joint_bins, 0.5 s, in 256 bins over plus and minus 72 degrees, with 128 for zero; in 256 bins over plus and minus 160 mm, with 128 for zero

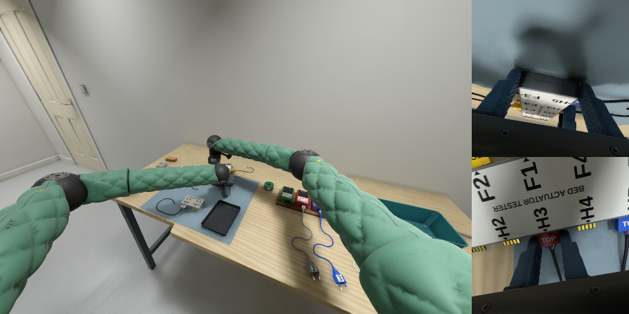R joints 81 18 -89 60 -97 85 145, 992 -63 17, 0 -1 -100, -98 21 0, 23. L joints 82 21 -99 96 44 -66 75, 871 -91 19, 60 -12 -79, 21 98 1, 69. Torso joints 616. Camera 154 -18 600, 86 -17 -49, -19 -98 0

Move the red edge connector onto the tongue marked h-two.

128 125 128 125 128 128 128 1 128 128 128 128 128 128 128 138 128
